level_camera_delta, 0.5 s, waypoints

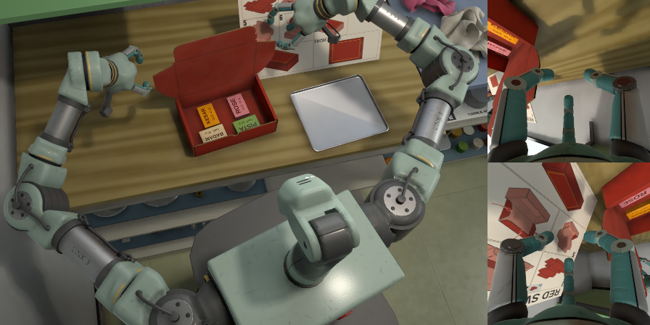R 138 948 804, -54 81 23, -74 -32 -59, 54, tips 0 -35 146, 30 18 146, -31 18 147. L -232 948 653, 22 81 55, -94 32 -10, 53, tips 0 35 147, 30 -17 146, -30 -17 146. Base. Camera 1116, 4 91 40, 100 -4 0

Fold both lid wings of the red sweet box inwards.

R494500500500500500499t500500500i500500500m500500500 L501500501500500500501t500500500i500500500m500500500 B500500500
